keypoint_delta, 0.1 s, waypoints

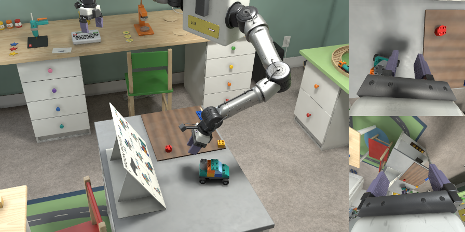R -396 769 1778, 3 99 -11, 52 8 85, 94. L 92 1090 1251, -43 90 -4, -8 1 100, 39. Base. Camera 1206, 1 59 81, 100 -1 0

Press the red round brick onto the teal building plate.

R500500500 L484514525491498498503498487 B500500500
